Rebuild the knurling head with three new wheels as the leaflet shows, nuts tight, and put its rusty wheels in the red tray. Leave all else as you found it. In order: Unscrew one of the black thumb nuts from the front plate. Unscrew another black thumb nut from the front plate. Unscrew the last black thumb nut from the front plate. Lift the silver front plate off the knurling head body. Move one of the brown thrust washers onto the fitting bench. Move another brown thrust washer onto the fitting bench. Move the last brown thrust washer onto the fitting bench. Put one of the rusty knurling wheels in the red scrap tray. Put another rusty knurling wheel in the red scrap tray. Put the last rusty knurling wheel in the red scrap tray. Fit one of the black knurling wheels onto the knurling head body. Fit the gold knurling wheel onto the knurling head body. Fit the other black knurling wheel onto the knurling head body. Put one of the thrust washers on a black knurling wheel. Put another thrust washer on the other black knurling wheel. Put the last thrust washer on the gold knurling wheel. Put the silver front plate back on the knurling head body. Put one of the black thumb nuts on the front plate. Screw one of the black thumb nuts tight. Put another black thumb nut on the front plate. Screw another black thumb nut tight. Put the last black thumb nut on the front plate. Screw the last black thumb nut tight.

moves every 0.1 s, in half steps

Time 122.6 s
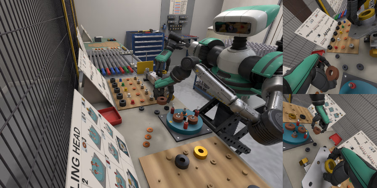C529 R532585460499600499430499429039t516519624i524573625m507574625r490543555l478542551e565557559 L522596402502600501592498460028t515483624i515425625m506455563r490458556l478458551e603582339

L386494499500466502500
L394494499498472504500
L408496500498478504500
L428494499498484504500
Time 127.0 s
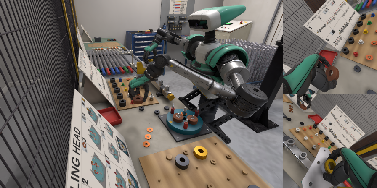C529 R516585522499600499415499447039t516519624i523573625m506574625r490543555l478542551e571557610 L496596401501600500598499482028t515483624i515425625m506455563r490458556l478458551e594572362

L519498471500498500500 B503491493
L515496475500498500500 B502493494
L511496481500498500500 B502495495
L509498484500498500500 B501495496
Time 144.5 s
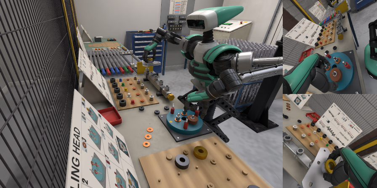C529 R515585527499600500414499449039t515519624i523573625m506574625r490543555l478542551e572557615 L560604385501600499576499435040t515490625i515416626m506456574r490460566l479460559e656541386

L500522500e496494496
L500534500
L502536500
L500528500
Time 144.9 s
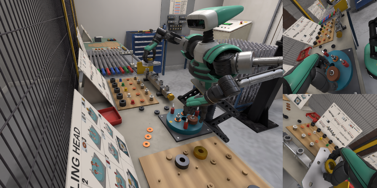C529 R515585527499600500414499449039t515519624i523573625m506574625r490543555l478542551e572556615 L560610385501600499576499435040t515490625i515416626m506456574r490460566l479460559e655541385

hold
hold
hold
Lt500496500i500504500
Lt500491500i500510500
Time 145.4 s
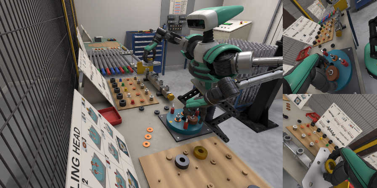C529 R515585527499600500414499449039t515519624i523573625m506574625r490543555l478542551e572557615 L560611385501600499576499435036t515489625i515418626m506456574r490460566l479460559e655541385

Lt500489500i500512500
Lt500497500i500503500
Lt500491499i501508499m500500498r500500498l500500498
Lt501483497i502516497m500500497r500500497
Lt501481496i502519496m500500497r500500497l501500497
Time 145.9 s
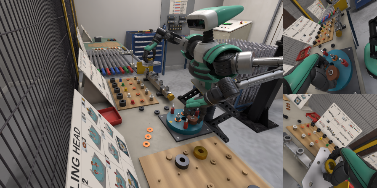C529 R515585527499600500414499449039t515519624i523573625m506574625r490543555l478542551e572557615 L560611385501600499576499435028t515483624i515424625m506456571r490460563l479460557e655541385

Lt502478495i503522495m500500497r500500497
Lm500500497r500500497l501499498
Lt502479496m500500497r500500497l500500498
Lm500500497r500500497l500500498
hold
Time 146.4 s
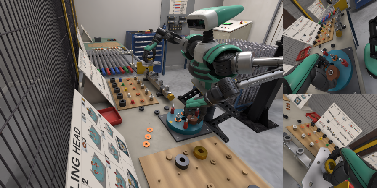C529 R515585527499600500414499449039t515519624i523573625m506574625r490543555l478542551e572557615 L560611385501600499576499435028t515482624i516424625m506456568r490460560l479460555e655541385

L502494500m500500497r500499497l500499498
L502488500
L502478500m500500497l500499498
L500470500i501521495m500499498r499499499
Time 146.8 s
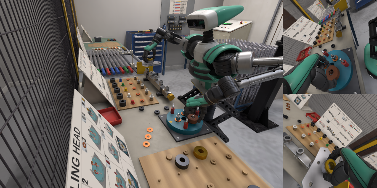C529 R515585527499600500414499449039t515519624i523573625m506574625r490543555l478542551e572557615 L560610385501600499576499435028t515483624i516424625m506456565r490459557l479459552e656541385

L500462500
L500458500
Rt501534489i499482495 L494454502500498500500r500499499l500499499
L482454505e494504492
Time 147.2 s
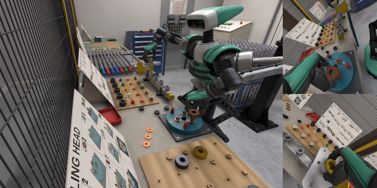C529 R515585527499600500414499449039t515519624i524573625m506574625r490543555l478542551e572557615 L560602385500600499576499435028t515483624i514424625m506455563r490458556l478458551e656540386

L456462508500494500500e475516471
L426472509500490500500e450514452
Rt504533490i497484496 L404484512500486500500
L393492517500482500500
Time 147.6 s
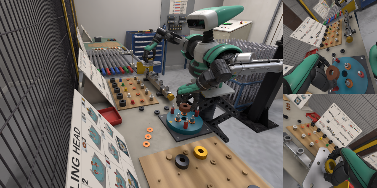C529 R515585527499600500414499449039t513519624i525573625m507574625r490543555l478542551e572557615 L547596387501600499580499440028t515483624i514424625m506455563r490458556l478458551e647542378

L389496519500480500500
L387498519500478502500
L389498519498476502500
L387496517498476502500
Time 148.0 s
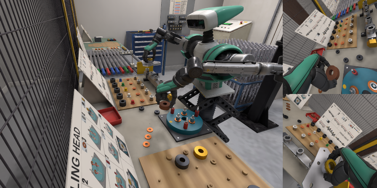C529 R515585527499600500414499449039t514519624i524573625m506574625r490543555l478542551e572557615 L524596391502600499588498452028t515483624i514424625m506455563r490458556l478458551e627546368

L387494517498474504500
L387496517498474504500
L387496517498474504500
Rt505533490i498483496 L387496517498474502500
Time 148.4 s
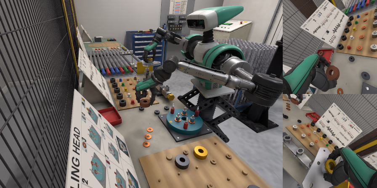C529 R515585527499600500414499449039t514519624i524573625m506574625r490543555l478542551e572557615 L505596395501600500594499466028t515483624i514424625m506455563r490458556l478458551e603564364

L385494517498474502500
L385494517498474502500t500479496r500499500
L387494519498474502500
L389496519498476502500
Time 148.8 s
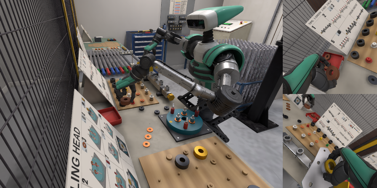C529 R515585527499600500414499449039t515519624i524573625m506574625r490543555l478542551e572557615 L479596399502600500599498485028t515483624i514424625m506455563r490457556l478458551e577578373

L389506519498478504500
L393522517496480504500e417500558
L414550512496482502500e442504549
L440574509498484502500e468516536
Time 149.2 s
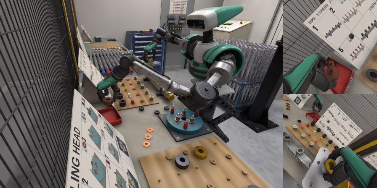C529 R515585527499600500414499449039t516519624i524573625m506574625r490543555l478542551e572557615 L458601403502600500600498499028t514483624i514424625m506455563r490457556l478458551e560579384

L468584503498488502500e491528518
L486580501e504530508
L496562498498498502500
L500542500t501482497i503518497
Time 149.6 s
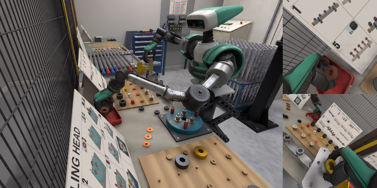C529 R515585527499600500414499449039t516519624i524573625m506574625r490543555l478542551e572557615 L454617403501600499600499505028t514483624i514424625m506455563r490457556l478458551e559585387

L502522500t500492499i501508499
L502508500t500501500i499500500
Lt500501500i499499500
Lt500501500i500498500
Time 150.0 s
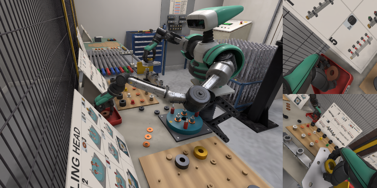C529 R515585527499600500414499449039t516519624i524573625m506574625r490543555l478542551e572557615 L454620403501600499600499505031t514485625i513423625m506455563r490457556l478458551e560586387

L502498500t500502500i500498500
Lt500504500i500496500m500500501
Lt501505500i501496500m500501505r500501502l500501501
Lt501503500m500500506r500502506l501502505
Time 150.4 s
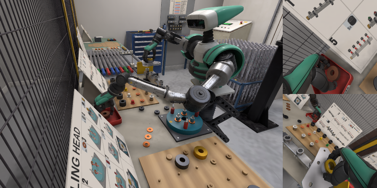C529 R515585527499600500414499449039t516519624i524573625m506574625r490543555l478542551e572557615 L454620403501600499600499505035t514487625i514420625m506455564r490457556l478458551e560586387

Lm500500506r500501504l501502507
Lm500500506r500503504
Lm500501505r500502504l500500503
Ll500500502
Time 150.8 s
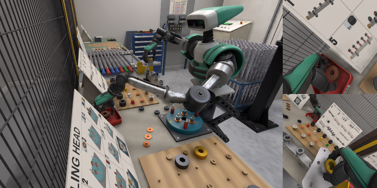C529 R515585527499600500414499449039t516519624i524573625m506574625r490543555l478542551e572557615 L454620403501600499600499505038t515490625i515418625m506456573r490461563l479460558e560586387

hold
Lr500499501l500501501
Lr500499501
L502492500t500503500i500496500r500499501
L502474500r500500501
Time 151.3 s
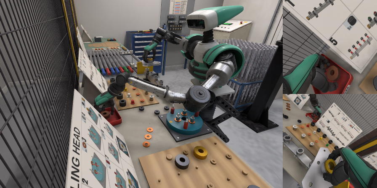C529 R515585527499600500414499449039t516519624i524573625m506574625r490543555l478542551e572557615 L454620403501600499600499505040t515491625i515416625m506457574r490460565l478461559e560586387

L502450500
L506426500500504500500
L520414499500508500500
L544408498500512500500
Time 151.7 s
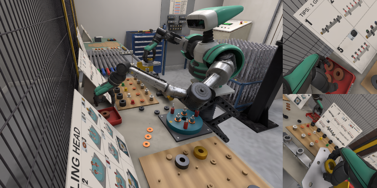C529 R515585527499600499414499449039t516519624i524573625m506574625r490543555l478542551e572557615 L456605403500600499600500501042t515492625i515414625m506457574r490460566l478461559e559582386

L570422497500514500500
L596448494500516500500e569486443
L612476493500518498500
L618492492500518498500
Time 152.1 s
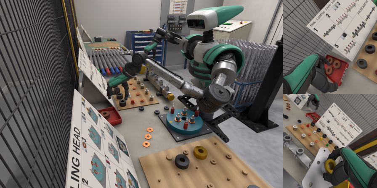C529 R515585527499600499414499449039t516519624i524573625m506574625r490543555l478542551e572557615 L475595402499600499600500490042t515492625i515414625m506457574r490460566l478461559e571579376

L612498495500516498500
L600502495502512496500
L582502498502510496500
L560500497
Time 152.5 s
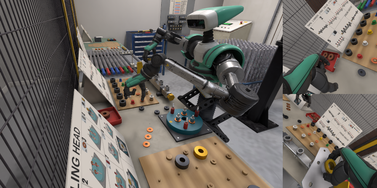C529 R515585527499600499414499449039t516519624i524573625m506574625r490543555l478542551e572557615 L493595401500600498598500482042t515492625i515414625m506457574r490460566l478461559e590574367

L538500498502504498500
L518500499
L506500500
hold
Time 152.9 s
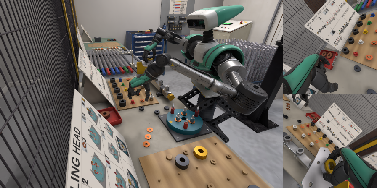C529 R515585527499600500414499449039t516519624i524573625m506574625r490543555l478542551e572557615 L497595401500600499598499481042t515492625i515414625m506457574r490460566l478461559e596571365

hold
B500501501
L502500500 B498508507
B494518515
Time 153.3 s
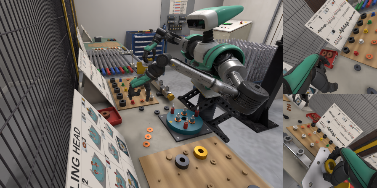C529 R515585525499600499415499448039t516519624i524573625m506574625r490543555l478542551e572557614 L498595398501600499598499483042t515492625i515414625m506457574r490460566l478461559e597571364

B490529524
B487537532
B484544538
B483548542
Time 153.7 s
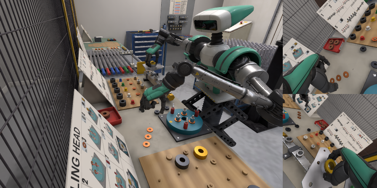C529 R520585500499600499420499440039t516519624i524573625m506574625r490543555l478542551e568557596 L515595372501600499600499492042t515492625i515414625m506457574r490460566l478461559e614571350

B482550543
B483549543
B484545539
B487539534
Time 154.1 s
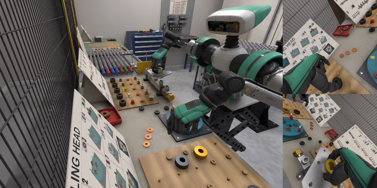C529 R529585470499600500427499432039t516519624i524573625m506574625r490543555l478542551e565557571 L538595342501600500600499503042t515492625i515414625m506457574r490460566l478461559e639571331

B489530526
B493520517
B497509508
hold
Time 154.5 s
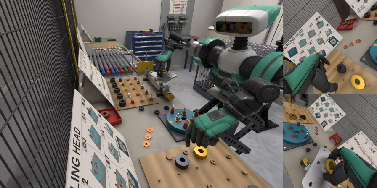C529 R533584459499600500430499429039t516519624i524573625m506574625r490543555l478542551e565557559 L548595332500600500600500507042t515492625i515414625m506457574r490460566l478461559e652571324

hold
hold
hold
hold
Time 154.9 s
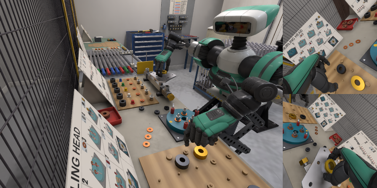C529 R532585460499600499430499429039t516519624i524573625m506574625r490543555l478542551e565557559 L547595333501600500600499507042t515492625i515414625m506457574r490460566l478461559e652571324

hold
hold
L482506507
L466514510500502500500
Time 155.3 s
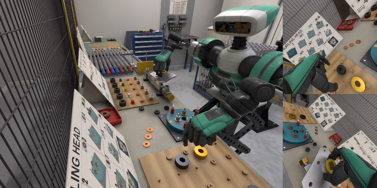C529 R532585460499600499430499429039t516519624i524573625m506574625r490543555l478542551e565557559 L545596333501600500600499507042t515492625i515414625m506457574r490460566l478461559e650571324

L465520512500516500500
L472520507500530500500
L482518507500538500500
L486516505500540502500
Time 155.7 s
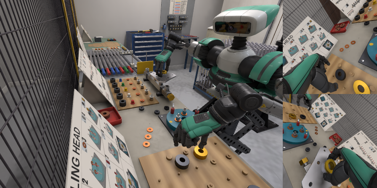C529 R532585460499600499430499429039t516519624i524573625m506574625r490543555l478542551e565557559 L540600335501600500599499487042t515492625i515414625m506457574r490460566l478461559e643577325

L490514502500542502500
L492514500500542500500
L494516502500542500500
L494516502500540500500
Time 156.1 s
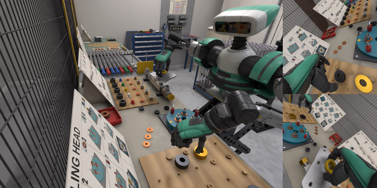C529 R532585460499600499430499429039t516519624i524573625m506574625r490543555l478542551e565557559 L538604336501600500591499459042t515492625i515414625m506457574r490460566l478461559e639580326

L496516502500540500500
L496518500500540500500
L496522500500542500500
L498524500500538500500
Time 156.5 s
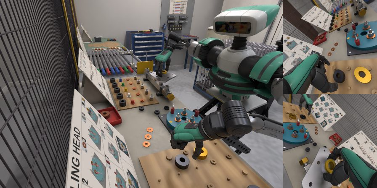C529 R532585460499600499430499429039t516519624i524573625m506574625r490543555l478542551e565557559 L537608336500600500576500435042t515492625i515414625m506457574r490460566l478461559e633583327

L500528500500528500500
L500530500500514500500
L500520500
hold
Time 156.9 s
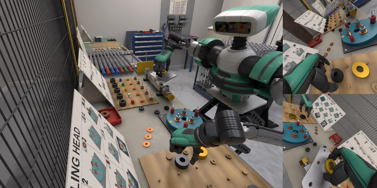C529 R532585460499600499430499429039t516519624i524573625m506574625r490543555l478542551e565557559 L537613336500600500569500428042t515492625i515414625m506457574r490460566l478461559e631585328

L502500500
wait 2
L500498500
L500500500
L506514500
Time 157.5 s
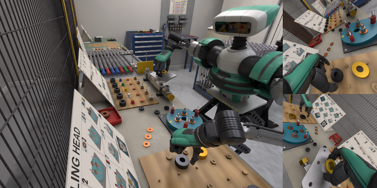C529 R532585460499600499430499429039t516519624i524573625m506574625r490543555l478542551e565557559 L537613336500600500570500428042t515492625i515414625m506457574r490460566l478461559e631585328

L512530499
L510536500
L506530500
L502518500
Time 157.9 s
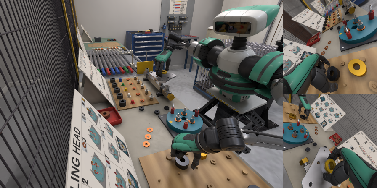C529 R532585460499600499430499429039t516519624i524573625m506574625r490543555l478542551e565557559 L539619336500600500570500428042t515492625i515414625m506457574r490460566l478461559e633586328

hold
hold
L500498500t500498500i500503500
Lt500492500i500508500
Lt500489500i500512500
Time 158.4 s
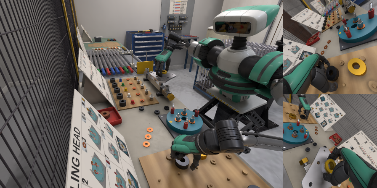C529 R532585460499600499430499429039t516519624i524573625m506574625r490543555l478542551e565557559 L539620336500600500570500428038t515490625i515417625m506457574r490460566l478461559e634587328

Lt500490500i500511500
Lt500501500i500501500
Lt500498499i501505499m500500499r500500499
Lt501489498i502513498m500500497r500500497l501499498
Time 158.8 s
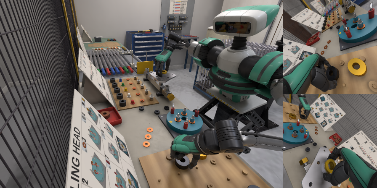C529 R532585460499600499430499429039t516519624i524573625m506574625r490543555l478542551e565557559 L539620336500600500570500428030t515485625i515423625m506457574r490460566l478461559e634587328

Lt501482497i502519496
Lm500500497r500500497l501499497
Lt501479496i502521495m500500497r500500497
Lt502479496m500500497r500500497l500500498
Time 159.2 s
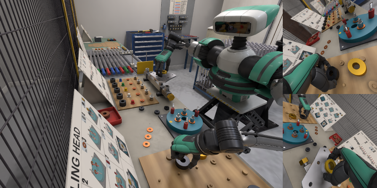C529 R532585460499600499430499429039t516519624i524573625m506574625r490543555l478542551e565557559 L539620336500600500570500428028t515484624i515425625m506456570r490460562l479460557e634587328

Lm500500497r500500497l500500498
Lm500500497r500500497l500500498
hold
L500490500m500500497r500499498l500499498
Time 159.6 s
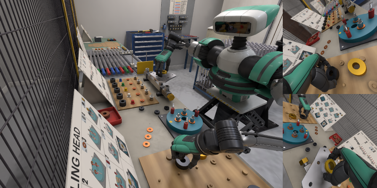C529 R532585460499600499430499429039t516519624i524573625m506574625r490543555l478542551e565557559 L539620336501600500570500428028t515483624i514425625m506456566r491460558l479460554e634587328

L502476500
Rt502532490m499484494 L502452502
L502432506m500499499r499499499l500499498e494478494
L505414518500498500500e492472492
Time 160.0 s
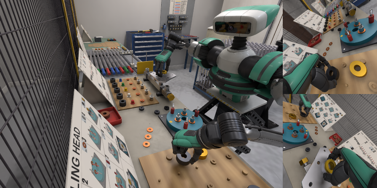C529 R532585460499600499430499429039t515519624i524573625m506573625r490543555l478542551e565557559 L539612336500600500570500428028t515483624i514425625m506456564r490459557l478459552e633584328

Rt503533489 L510406536e494472492
L517418563500498500500t501479496m500499499r500498499
L522446587500496500500
L527472603
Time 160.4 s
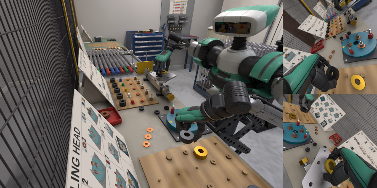C529 R532585460499600499430499429039t515519624i524573625m506574625r490543555l478542551e565557559 L541597347500600500571500430028t515483624i514425625m506455563r490457556l478458551e633580326

L529490611500496498500
L529496613502496500500
L527500613502496500500
L527498611502496500500
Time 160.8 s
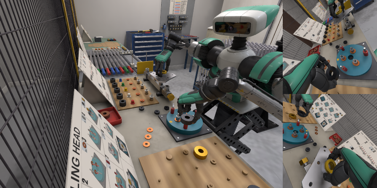C529 R532585460499600499430499429039t515519624i524573625m506574625r490543555l478542551e565557559 L546595367500600500573499431029t515483624i514425625m506455562r490457556l478458551e634581326

L527500613500496500500
L527500611500496500500
L527504609
L522514593502498500500
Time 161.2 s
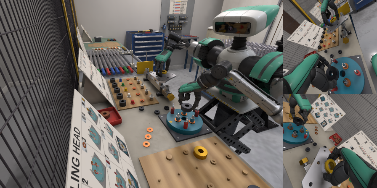C529 R532585460499600499430499429039t515519624i524573625m506574625r490543555l478542551e565557559 L552596392501600499575499434029t515483624i514425625m506455562r490457556l478458551e628584328

L517532569
L510542540
L505540516
L502526502
